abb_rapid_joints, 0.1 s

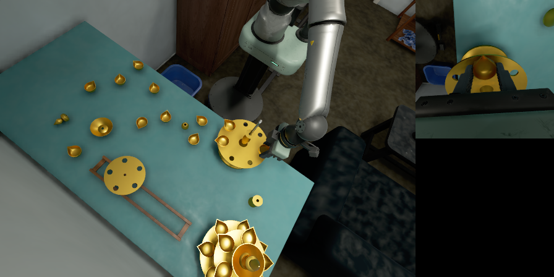R joints -25 46 11 80 -21 59 122, 574 285 115, 6 -16 -98, 98 22 2, 40. Torso joints 481. Camera 968 187 808, -39 -12 -91, -58 80 15
MoveAbsJ [-24.7,45.7,11.2,80.1,-20.9,58.8,121.8], vmax, fine, tool0;
g_MoveTo 40.1;
Set_torso [481.5];

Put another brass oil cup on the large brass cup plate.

MoveAbsJ [-24.8,46.0,11.1,80.1,-20.9,58.5,121.8], vmax, fine, tool0;
g_MoveTo 30.1;
